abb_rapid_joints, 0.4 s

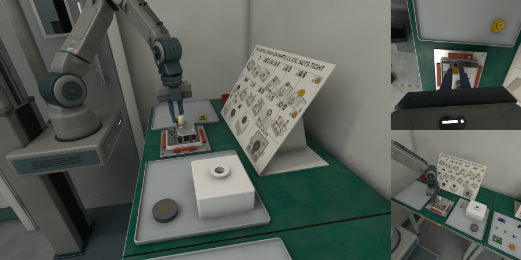R joints -50 41 -76 128 51 53 22, 432 -68 71, 0 -1 -100, 99 17 0, 17. Torso joints 449. Base. Camera 447 -750 376, 6 88 -47, 99 -11 -9
MoveAbsJ [-50.0,40.5,-76.2,128.0,51.3,53.2,22.0], vmax, fine, tool0;
g_MoveTo 16.5;
Set_torso [448.9];
Set_base [0.0,0.0,0.0];

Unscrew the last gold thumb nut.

MoveAbsJ [-44.0,31.5,-65.6,127.6,41.3,45.9,-20.1], vmax, fine, tool0;
g_MoveTo 0.4;
Set_base [0.0,-0.1,0.0];
